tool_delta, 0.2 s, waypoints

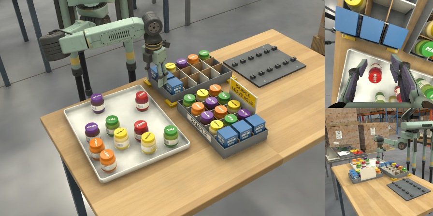R -63 892 1287, 1 100 0, 75 -1 -67, 60. Base. Camera 1009, -3 63 78, 100 4 0

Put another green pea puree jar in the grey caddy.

R442502498500499500500 B500500500
